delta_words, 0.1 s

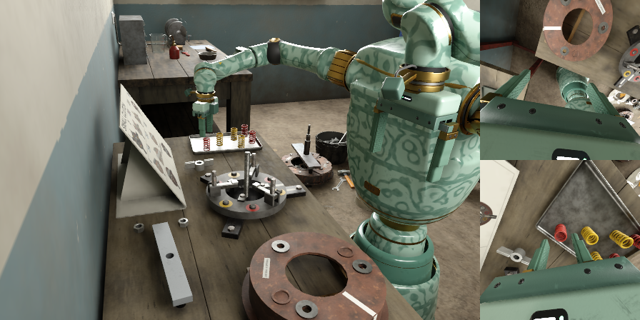R -118 500 1259, -1 100 1, 41 0 91, 44. L 278 260 545, 0 100 0, -45 0 89, 110. Base. Camera 582, 1 44 90, 100 -2 0

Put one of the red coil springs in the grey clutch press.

R down 26 away 1 L right 0
